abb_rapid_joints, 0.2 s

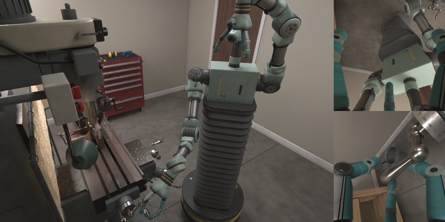R joints 40 -2 11 58 130 51 20, 752 -345 930, 74 -43 -52, -44 27 -86, 44, tips 0 -27 146, 22 21 147, -25 20 147. L joints 159 -2 -108 56 -82 149 -89, 313 -37 1545, 0 0 -100, 0 -100 0, 142, tips 0 82 147, 71 -41 147, -71 -41 147. Torso joints 487. Camera 1252 -134 1750, -85 -19 -50, -22 97 0
T_ROB_R: MoveAbsJ [39.7,-2.4,11.3,58.5,129.9,50.7,19.8], vmax, fine, tool0;
T_ROB_R: g_MoveTo 43.7;
T_ROB_R: Set_thumb [0.0,-26.7,146.0];
T_ROB_R: Set_index [22.4,20.8,146.5];
T_ROB_R: Set_middle [-25.1,20.3,147.2];
T_ROB_L: MoveAbsJ [158.8,-2.3,-108.3,56.2,-82.4,149.1,-89.2], vmax, fine, tool0;
T_ROB_L: g_MoveTo 142.1;
T_ROB_L: Set_thumb [0.0,82.0,146.6];
T_ROB_L: Set_index [71.1,-41.0,146.5];
T_ROB_L: Set_middle [-71.1,-41.0,146.5];
Set_torso [487.0];

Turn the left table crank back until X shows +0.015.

T_ROB_R: MoveAbsJ [43.2,-0.8,11.4,57.1,133.3,55.1,13.9], vmax, fine, tool0;
T_ROB_R: g_MoveTo 29.4;
T_ROB_R: Set_thumb [0.0,-27.9,146.4];
T_ROB_R: Set_index [25.4,11.8,146.5];
T_ROB_R: Set_middle [-23.1,12.3,146.2];
T_ROB_L: MoveAbsJ [158.8,-2.4,-108.2,56.2,-82.4,149.1,-89.1], vmax, fine, tool0;
